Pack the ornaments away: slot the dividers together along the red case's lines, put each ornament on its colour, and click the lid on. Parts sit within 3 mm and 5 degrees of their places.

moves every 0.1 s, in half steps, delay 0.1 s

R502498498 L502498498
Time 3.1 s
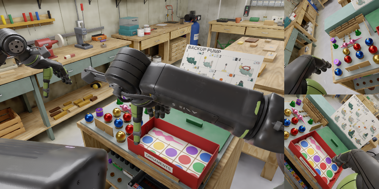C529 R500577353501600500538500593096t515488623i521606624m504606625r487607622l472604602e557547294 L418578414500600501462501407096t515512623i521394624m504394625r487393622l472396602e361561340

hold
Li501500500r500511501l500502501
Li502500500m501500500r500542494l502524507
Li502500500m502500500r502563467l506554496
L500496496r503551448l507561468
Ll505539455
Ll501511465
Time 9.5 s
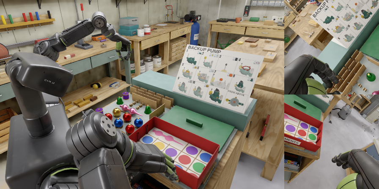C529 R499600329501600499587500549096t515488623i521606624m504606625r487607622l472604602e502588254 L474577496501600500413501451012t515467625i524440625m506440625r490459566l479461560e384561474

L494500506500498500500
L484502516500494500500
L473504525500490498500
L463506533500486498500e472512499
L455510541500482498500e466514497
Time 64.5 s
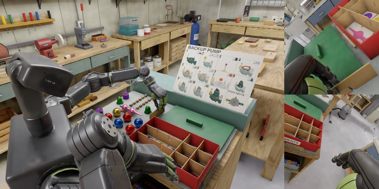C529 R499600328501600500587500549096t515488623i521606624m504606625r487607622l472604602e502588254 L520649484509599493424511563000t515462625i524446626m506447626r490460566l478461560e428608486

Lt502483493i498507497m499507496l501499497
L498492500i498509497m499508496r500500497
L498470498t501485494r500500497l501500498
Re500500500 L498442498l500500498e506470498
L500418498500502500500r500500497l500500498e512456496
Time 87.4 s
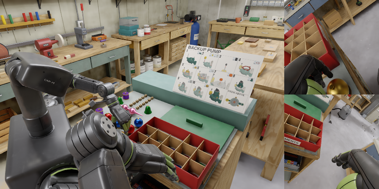C529 R499600328501600500587500549096t515488623i521606624m504606625r487607622l472604602e502588254 L470652434497600494422501562034t515487625i515420625m506456574r491460566l478461559e388603489

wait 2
Lt500495500i500505500
hold
Lt500495500i500505500
Lt500499500i500505500
Lt500497499m500500499
Lt501494499i501506499m500500497r500500497l501499498
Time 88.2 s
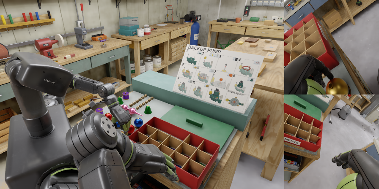C529 R499600328501600500587500549096t515488623i521606624m504606625r487607622l472604602e502588254 L470652434497600494422501562028t515483625i515424626m506456574r491460566l478461559e388603489

L500486500i501504499
L500460500t500492499i500506499m500500497l501500497
L500432500i500506499m500500497r500500497l500500498
L500410500t500493499m500500497l500500498
L514412490500494502500m500500497r499500497l500500498e528462501
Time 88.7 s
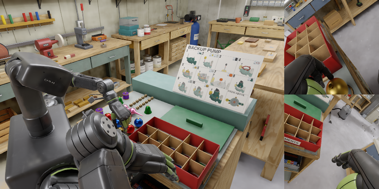C529 R499600328501600500587500549096t515488623i521606624m504606625r487607622l472604602e502588254 L470644434497600494422501562027t515482624i515425625m506456570r491460563l479460556e388602489

L537432473500484502500
L559458457500474502500m500499498r500499498l500499498
L571480448500468500500
L575492444500464500500
L575498444500464500500
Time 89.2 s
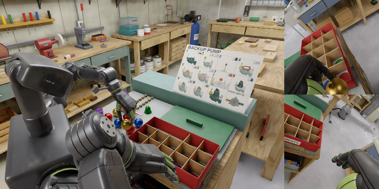C529 R499600328501600500587500549096t515488623i521606624m504606625r487607622l472604602e502588254 L481629426497600493412501548027t515482624i515425625m506456566r490459559l479459554e404591489

L575500444500464498500
L575498446500464498500e603456458
L575498446500462498500
L573502444500462498500
L575506444500464498500
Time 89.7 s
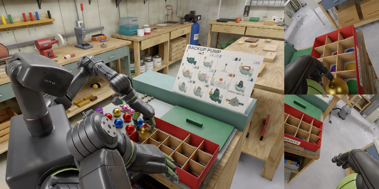C529 R499600328501600499587500549096t515488623i521606624m504606625r487607622l472604602e502588254 L501628410499600492401500517027t515482624i515425625m506455566r491459559l479459553e431580480

L575512446500464500500
L559532455500470500500e577494438
L533564475500482498500e551514463
L510576492
L500568500
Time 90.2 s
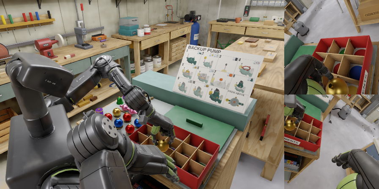C529 R499600328501600500587500549096t515488623i521606624m504606625r487607622l472604602e502588254 L518637397501600492401500490027t515482624i515425625m506455566r491459559l479459553e453578465

L498542502
L496518502
hold
hold
hold
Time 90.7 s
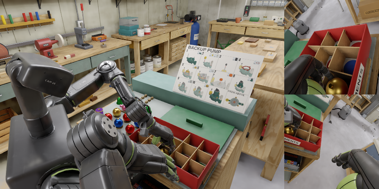C529 R499600328501600500587500549096t515488623i521606624m504606625r487607622l472604602e502588254 L518647397501600491401500490027t515482624i515425625m506455566r491459559l479459553e456584465

hold
hold
L496496502
hold
hold
hold
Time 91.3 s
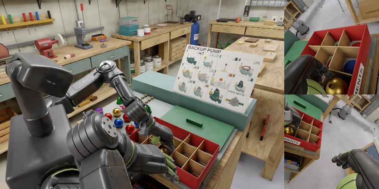C529 R499600328501600500587500549096t515488623i521606624m504606625r487607622l472604602e502588254 L518647397501600491401500490027t515482624i515425625m506455566r491459559l479459553e456583465

L498498500
L498498498
hold
hold
L498498500
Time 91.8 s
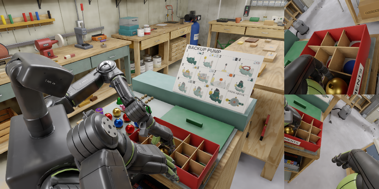C529 R499600328501600500587500549096t515488623i521606624m504606625r487607622l472604602e502588254 L518647396501600491401500490027t515482624i515425625m506455566r491459559l479459553e456583465

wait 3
Lt500497500i500503500
Lt501500500i500501500
Lt500502500i500498500
Lt500502500i500498500
hold
Lm500500502r500500502l500500501
L498482500m500501505r500501504
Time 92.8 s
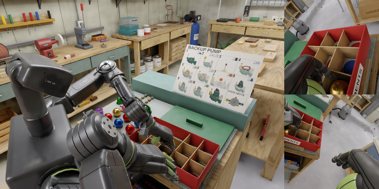C529 R499600328501600500587500549096t515488623i521606624m504606625r487607622l472604602e502588254 L518647396501600491401500490030t515484624i515423625m506455566r491459559l479459553e456583465

L498456502m500501505r500501504l500501502
L490440516m500501505r500500504
L469438537r500500502l500500502
L453448559m500500502r500500502l500500502e431474545
L442466575r499500502e417488554
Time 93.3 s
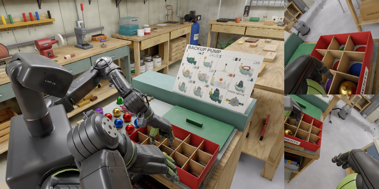C529 R499600328501600500587500549096t515488623i521606624m504606625r487607622l472604602e502588254 L516636400501600492401501490030t515484624i515423626m506457573r491460564l478460556e451579468

L436484581l500500502e409506558
L436494581m500500501e405516556
L436498581e399522550
L436498581l500500501e393526544
L436500581e389534536
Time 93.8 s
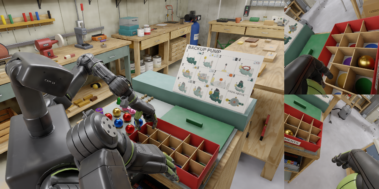C529 R499600328501600500587500549096t515488623i521606624m504606625r487607622l472604602e502588254 L500631421502600492401501489030t515484624i515423626m506457574r490460566l478460558e425580482

L438502581e389536526
L438512581l501501501
L442524575
L455542557
L475556531
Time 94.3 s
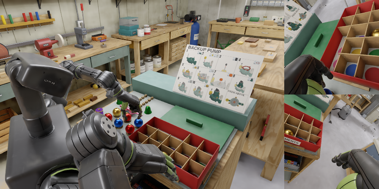C529 R499600328501600500587500549096t515488623i521606624m504606625r487607622l472604602e502588254 L483634443502600492401501489030t515484624i515423626m506457574r490460566l479461560e396591489

L492548512500502500500
L500524502
hold
hold
hold
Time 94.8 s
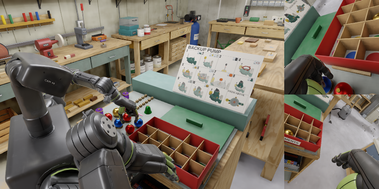C529 R499600328501600500587500549096t515488623i521606624m504606625r487607622l472604602e502588254 L480644447502600493401501490030t515484624i515423626m506457574r490460566l479461560e389597489

hold
hold
L502500500
hold
L502500500
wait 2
L498520500t500502500i500497500
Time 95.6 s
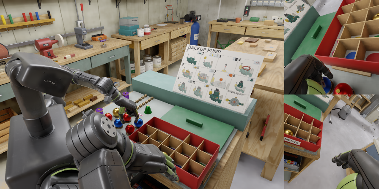C529 R499600328501600500587500549096t515488623i521606624m504606625r487607622l472604602e502588254 L480644447502600493401501490030t515484624i515423626m506457574r490460566l479461560e390597489

L498538502500498500500
L500542502
L500532500
L500518500
L500504500
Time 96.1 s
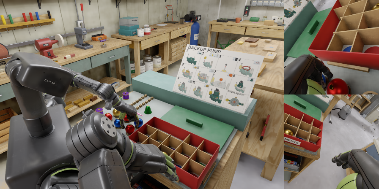C529 R499600328501600500587500549096t515488623i521606624m504606625r487607622l472604602e502588254 L480652447502600493401501489033t515486624i515420626m506457574r490460566l479461560e390599489

hold
hold
Lt500494500i500505500
hold
Li500505500
Lt501500500i500501500
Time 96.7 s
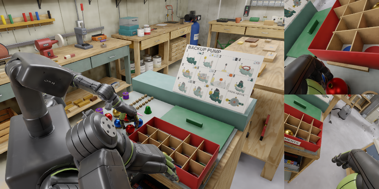C529 R499600328501600500587500549096t515488623i521606624m504606625r487607622l472604602e502588254 L480652447502600493401501489028t515482624i515423626m506457574r490460566l479461560e390600489

Lt501496499i501505499m500500499r500500499l500500499
Lt500494499i501507499m500500497r500500497l500500497
L500484500
L500454500m500500497r500500497l501500497e498482498
L500424500m500500497r500500497l501499498e498470496
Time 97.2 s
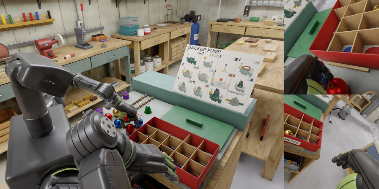C529 R499600328501600500587500549096t515488623i521606624m504606625r487607622l472604602e502588254 L480650447502600493401501489027t515482624i515425625m506457572r490460564l478461557e390599489

L500404500m500500497l501499498e502464494
L514410482m500500497r500499498l500499498
L541436455500500502500
L563464431
L572484422t501494499m500499499r500499498
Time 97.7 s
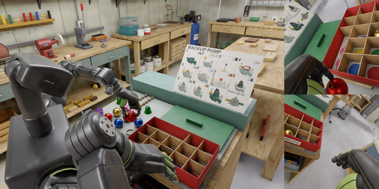C529 R498600328501600500587499549096t515488623i521606624m504606625r487607622l472604602e502588254 L486630441502600492401501489027t515482624i515425625m506457568r490459560l479459554e397589489

L574496420e619456475
L572500420e615460464
L572498422e611470456
L572498422e605476448
L572498420e601478440
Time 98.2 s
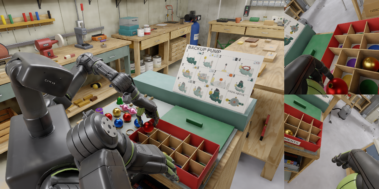C529 R499600328501600500587500549096t515488623i521606624m504606625r487607622l472604602e502588254 L506629419501600492401500489027t515482624i515425625m506456567r490459559l479459554e428578481

L570498419
L572498420500500498500
L572500422
L570498421e574496424
L570498421e568498417
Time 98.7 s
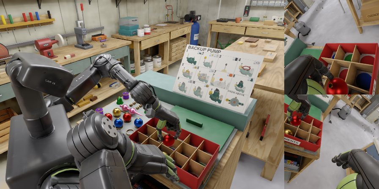C529 R499600328501600500587500549096t515488623i521606624m504606625r487607622l472604602e502588254 L525629397500600492401500489027t515482624i515425625m506456567r490459559l479459554e453575463

L570500421e564504413
L570506419e562520413
L559528433e557550431
L539560457e545580463
L518576480e528578487
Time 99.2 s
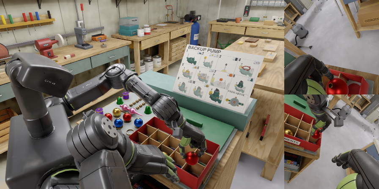C529 R499600328501600500587500549096t515488623i521606624m504606625r487607622l472604602e503587254 L543634376500600491401499489027t515482624i515425625m506456567r490459559l479459554e470579441

L504568494e516568498
L498544500e508552504
L496520500
hold
hold
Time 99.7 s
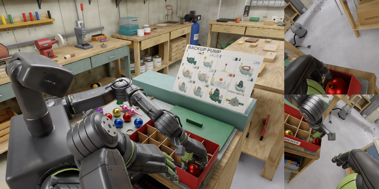C529 R499600328501600500587500549096t515488623i521606624m504606625r487607622l472604602e503587254 L544646375501600491401500489027t515482624i515425625m506456567r490459559l479459554e475595440

hold
hold
L498496502
hold
hold
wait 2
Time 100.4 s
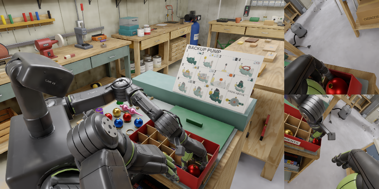C529 R499600328501600500587500549096t515488623i521606624m504606625r487607622l472604602e503587254 L545646375501600491401500489027t515482624i515425625m506456567r490459559l479459554e475595440

hold
hold
hold
hold
L496496502
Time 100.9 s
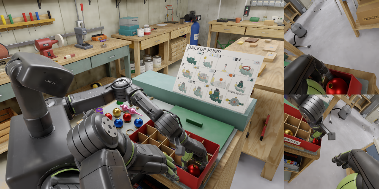C529 R499600328501600500587500549096t515488623i521606624m504606625r487607622l472604602e503587254 L545646375501600491401500489027t515482624i515425625m506456567r490459559l479459554e475595440

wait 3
Lt500497500i500502500
Lt500501500i500501500
Lt500502500i500498500
Lt500502500i500498500
hold
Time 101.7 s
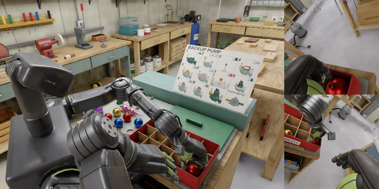C529 R499600328501600500587500549096t515488623i521606624m504606625r487607622l472604602e503587254 L544646375501600491401500489029t515484624i515424625m506456567r490459559l479459554e475595440

Lm500500501r500500501l500500501
L498482500i500499500
L496456502
L486438518m500501503r500500502l500500502
L469438547m500501505
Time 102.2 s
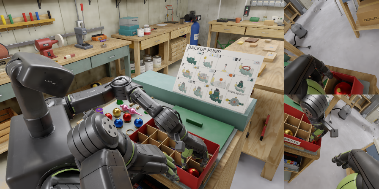C529 R499600328501600500587500549096t515488623i521606624m504606625r487607622l472604602e503587254 L544640375501600491401500489031t515484624i515422625m506456568r490459560l478459555e475593440

L452452571r500500502
L444472585m500500504r500500502l500500502e450480577
L442486589r500500502
L442494589r500500502
L442498589r500500502l501500501
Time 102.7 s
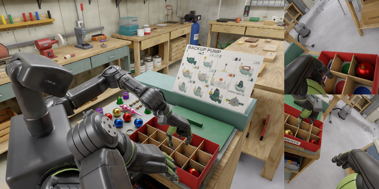C529 R499600328501600500587500549096t515488623i521606624m504606625r487607622l472604602e503587254 L531632396502600491401501489030t515485624i515422625m506457574r490459563l478460558e463587458

L442500589
L442498589r500501501
L440498589r500501501l500501501e415508562
L442498589e411504554
L442498589
